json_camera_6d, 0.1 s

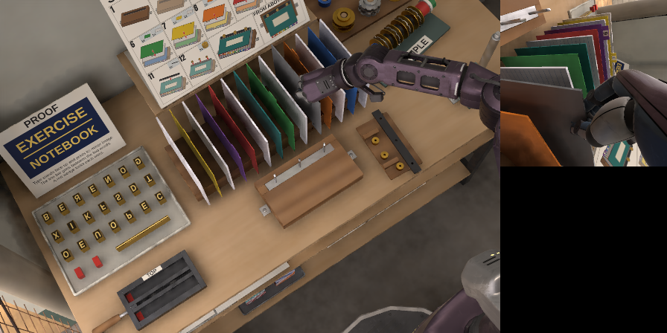R 130 -176 1402, -26 -17 95, -84 53 -14, 0, tips 13 35 104, 19 44 105, 5 44 105, -8 35 48, -18 34 44. Base. Camera 1413, -9 -38 -92
{"arm": {"position": [0.130, -0.176, 1.402], "rotation": [0.477, 0.832, 0.284, -0.839, 0.527, -0.137], "gripper": 0.000, "thumb": [0.013, 0.035, 0.104], "index": [0.019, 0.044, 0.105], "middle": [0.005, 0.044, 0.105], "ring": [-0.008, 0.035, 0.048], "little": [-0.018, 0.034, 0.044]}, "base": [0.000, 0.000, 0.000]}

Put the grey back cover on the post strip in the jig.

{"arm": {"position": [0.125, -0.197, 1.349], "rotation": [0.476, 0.832, 0.284, -0.839, 0.527, -0.137], "gripper": 0.000, "thumb": [0.018, 0.069, 0.082], "index": [0.015, 0.026, 0.095], "middle": [0.003, 0.027, 0.094], "ring": [-0.009, 0.036, 0.047], "little": [-0.018, 0.035, 0.043]}, "base": [0.000, 0.000, 0.000]}
